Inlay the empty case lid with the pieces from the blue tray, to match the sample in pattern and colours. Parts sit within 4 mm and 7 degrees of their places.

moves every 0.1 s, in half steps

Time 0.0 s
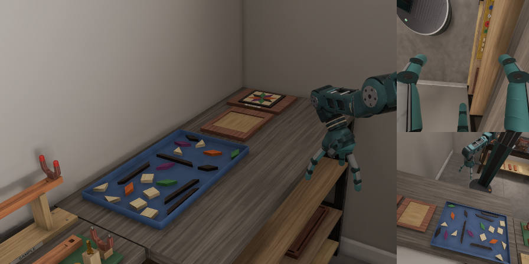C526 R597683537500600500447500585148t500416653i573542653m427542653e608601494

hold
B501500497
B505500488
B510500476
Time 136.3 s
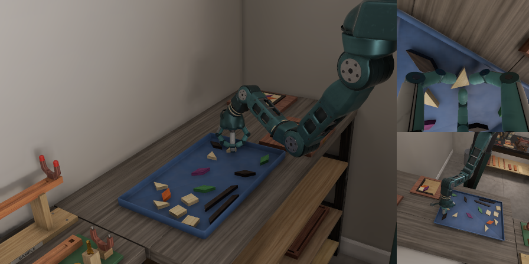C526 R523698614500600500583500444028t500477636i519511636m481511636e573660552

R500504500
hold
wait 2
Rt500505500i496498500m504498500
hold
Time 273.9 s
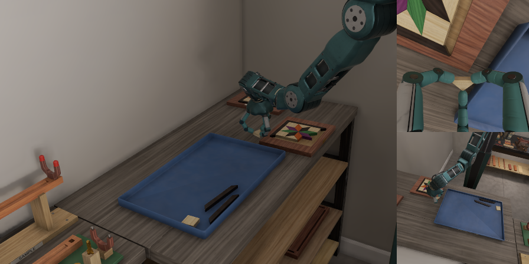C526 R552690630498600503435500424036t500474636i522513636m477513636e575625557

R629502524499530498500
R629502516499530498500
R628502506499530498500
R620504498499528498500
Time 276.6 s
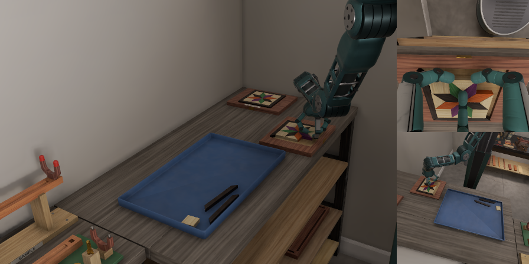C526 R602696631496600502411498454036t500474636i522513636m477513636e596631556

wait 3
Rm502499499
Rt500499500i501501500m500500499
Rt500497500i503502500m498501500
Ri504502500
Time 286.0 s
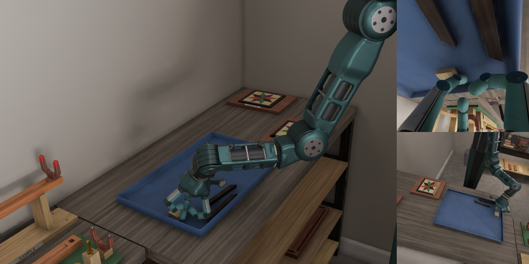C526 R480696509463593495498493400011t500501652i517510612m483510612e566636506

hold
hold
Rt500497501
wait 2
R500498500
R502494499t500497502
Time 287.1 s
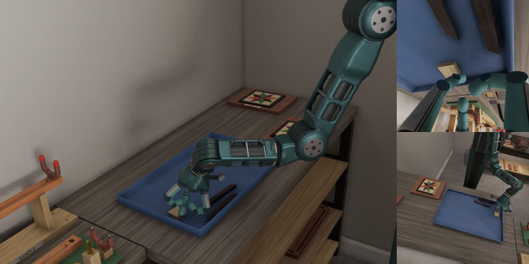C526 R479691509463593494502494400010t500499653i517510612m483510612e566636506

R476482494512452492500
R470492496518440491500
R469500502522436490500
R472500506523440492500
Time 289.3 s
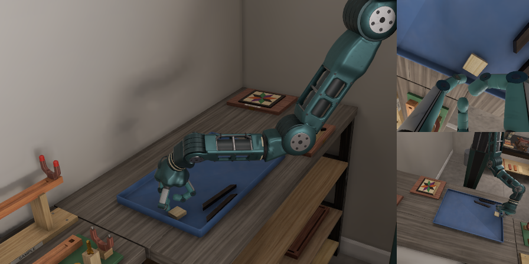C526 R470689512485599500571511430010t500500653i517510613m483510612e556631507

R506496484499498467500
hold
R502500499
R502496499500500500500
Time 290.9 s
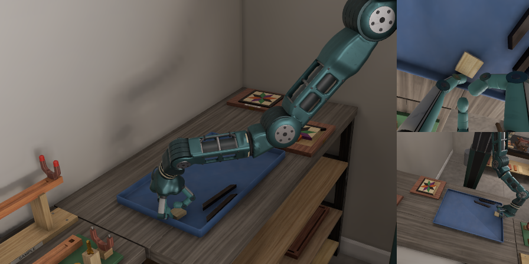C526 R471696509500600500572500431010t500500653i517510613m483510612e548625505

R505502511
R508500514
R509500516
R506500515
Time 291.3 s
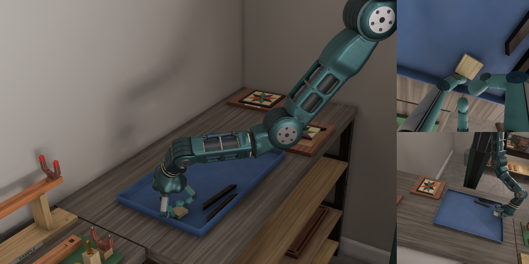C526 R472696512500600500572500431010t500500653i517510613m483510612e550627507

R505500509
R503500503
hold
hold
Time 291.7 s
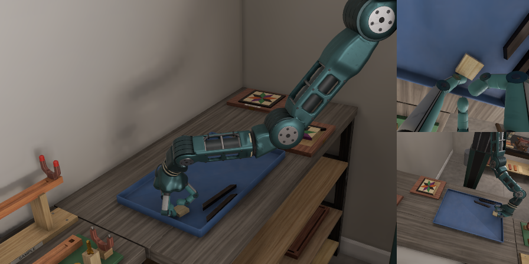C526 R473696513500600500572500431010t500500653i517510612m483510612e550627507

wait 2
R500498500
R499494498
R499484498
R499476498
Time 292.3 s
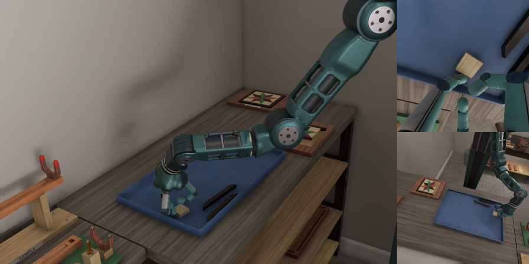C526 R473693513500600500572500430010t500500653i517510612m483510612e551627507

R500470500
R500472500
R500482500
hold
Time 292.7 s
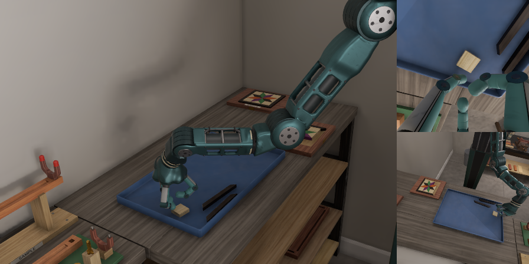C526 R473689513500600500572500431010t500500653i517510612m483510612e551628507

hold
hold
Rt500496502i501501504m499501504
Rt500475508i509505522m491505522
Rt500450508i530517538m470517538
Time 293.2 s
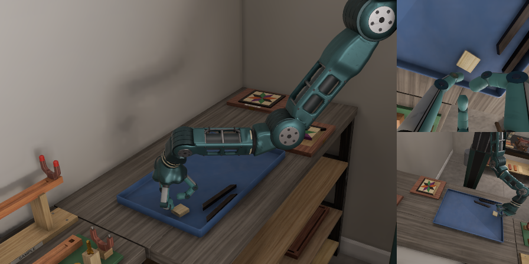C526 R473689513500600500572500431025t500486658i521512626m479512626e551628507

Rt500432501i544526535m456525535
Rt500441493i546527518m454527518
hold
Rt500484494i515508498m485508498
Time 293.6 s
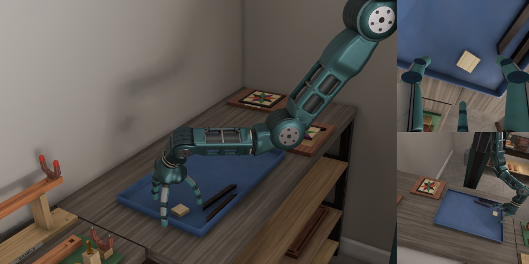C526 R473689513500600500572500431141t500421655i568539654m432539653e551628507

Rm495503499
hold
R501498502500502500500t500506500i495497500m505497500
R501498502500504500500t500512500i490494500m511494500
R501498504500506500500t500513500i490494500m510494500
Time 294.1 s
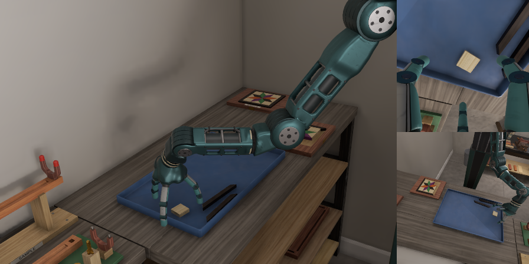C526 R473689513500600500571500430144t500420653i570540653m430540653e551628507

R503500503498508501500t500509500i491495500m510494500
R503500503498512501500t500505500i490494500m510494500
R505500503499514498500t500504500i490494500m510494500
R505498505499514498500t500504500i490494500m510494500
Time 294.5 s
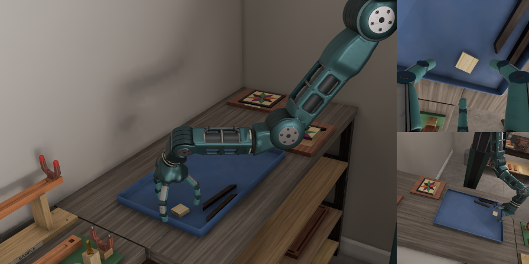C526 R474689514500600499565499424113t500433653i555532653m445532653e551627507

R504498505498516501500t500506500i490494500m510494500
R506500507498518501500t500508500i490494500m510494500
R507500509499520498500t500509500i490494500m510494500
R508500508499522498500t500509500i490494497m510494496
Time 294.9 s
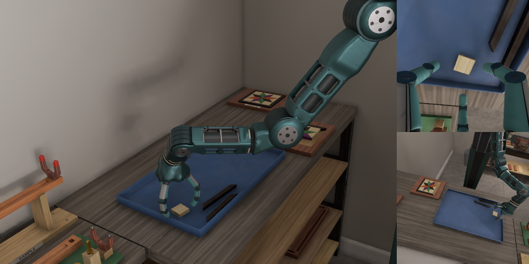C526 R474688515500600498556498417093t500440653i545526653m455526653e550627507

R507500509500524500500t500509499i490494491m510494491
R509500510502522499500t500508500i490494488m510494487
R509500510502520499500t500510499i495497492m504498493
R507500509500520500500t500512492i496498493m504498493
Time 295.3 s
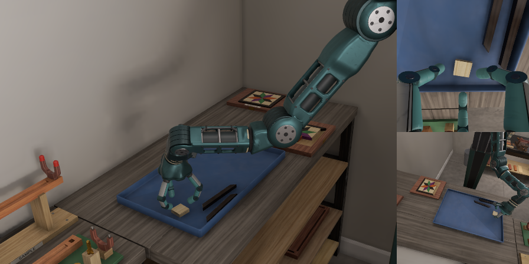C526 R476688517500600498540499409063t500452653i531518642m469518641e549626507

R507500509500518500500t500512489i497498495m503498496
R506500507502514499500t500511486
R505502505502512499500t500510495i494497496m506497496
R503500503502510499500t500498501i500500499m500500499
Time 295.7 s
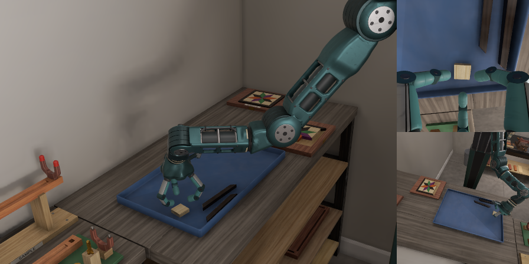C526 R478689519500600499529499404047t500468639i527516637m473516637e549626507

R504500505502508499500t500499499
R501500504500508500500t500502498i498499499m502499499
R503502503t500502496i501501501m499501501
R501502502500502500500
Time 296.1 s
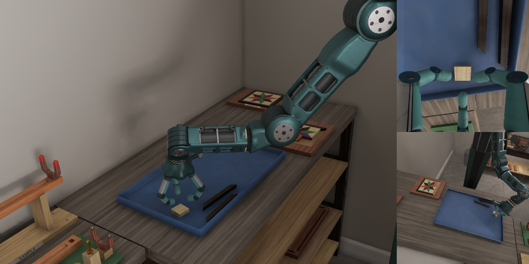C526 R478689519500600499524499403045t500468638i526515636m474515636e548626508

Rt500499498m498501501
R500500500
hold
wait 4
R500514500
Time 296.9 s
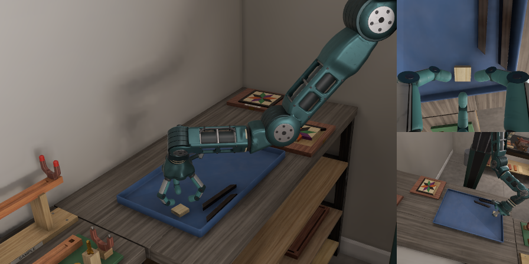C526 R478689520500600500524500403048t500468636i528516637m472516637e548626508

R500528500
R500534500
R500534500
R500528500
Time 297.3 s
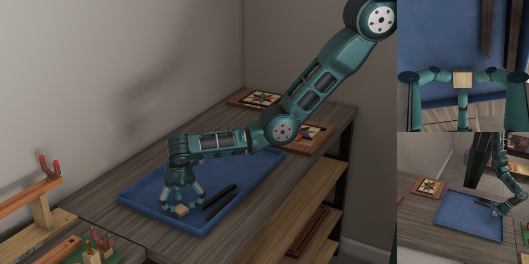C526 R478696520500600500524500403048t500468636i528516637m472516637e547625507

R500518500
R500508500
R500504500
hold
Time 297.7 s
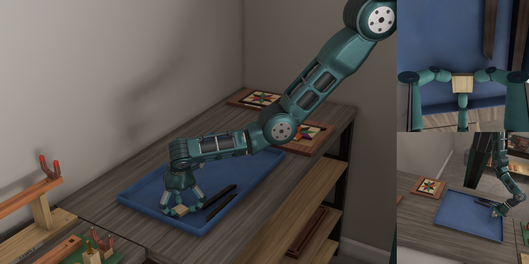C526 R478698520500600500524500403048t500468636i528516637m472516637e546624507

hold
hold
Rt500505500i496498500m504497500
hold
Rt500504500i496498500m505497500
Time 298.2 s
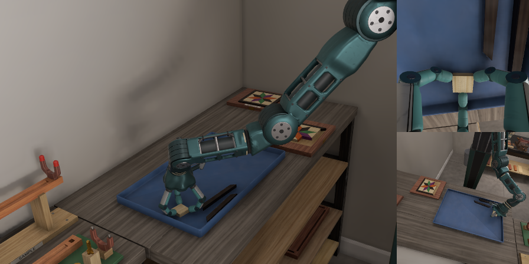C526 R478698520500600500524500403044t500470637i526515637m474515637e546624507

R500500500t500502499i498499498m502499498
Rt500503499i497498498m503499498
Rt500503498
Rm502499499
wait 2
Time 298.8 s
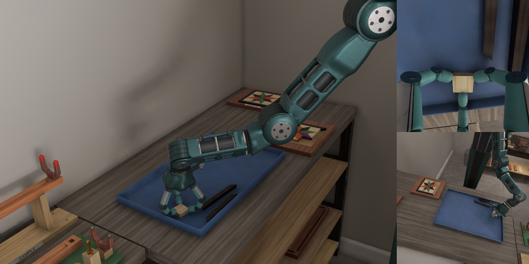C526 R478698520500600500524500403043t500470637i526515637m475514636e546624507

R500486500
R500472500
R500462500
R501460502
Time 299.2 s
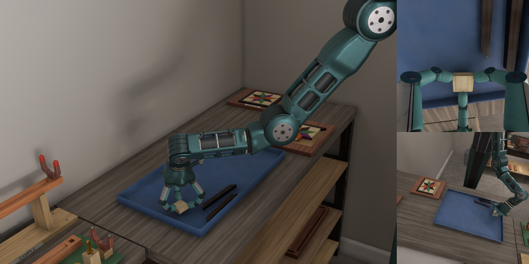C526 R478693520500600500524500403043t500470637i526515637m475514636e548625508

R502472514500502500500
R502488531500506500500
R506498552500512500500
R509498570501516502500
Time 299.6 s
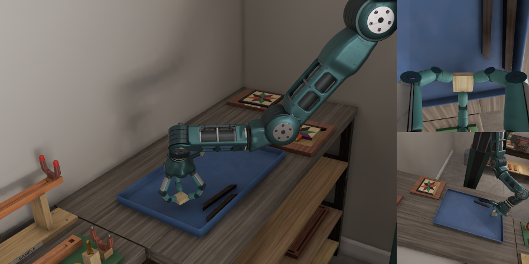C526 R479690526500600500520500402043t500470637i526515637m475514636e548626510

R518498588501520502500
R525498605501524502500
R537498616501528502500
R544498621501530502500
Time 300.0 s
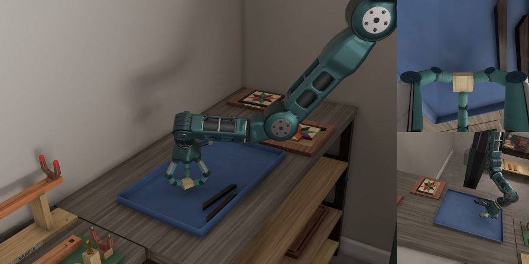C526 R483689544498600500506500400043t500470637i526515637m475514636e551627519

R552498620502530499500
R560498616502528499500
R567498614502530499500
R574500610502530499500
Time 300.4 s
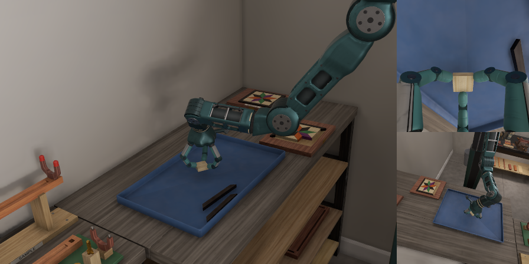C526 R495689569498600500484500401043t500470637i526515637m475514636e556629530

R581498604502530501500
R586500599501530502500
R592500593500530500500
R597500587501530498500
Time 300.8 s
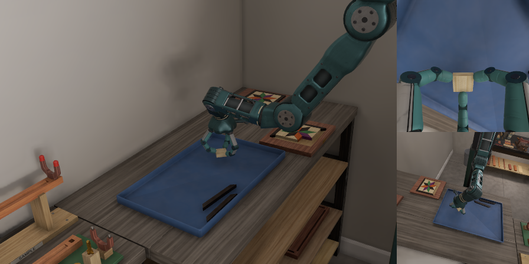C526 R515689593497600501460500409043t500470637i526515637m475514636e563630538

R604500581501530498500
R608500576502530499500
R612500566500530500500
R616500559500530500500
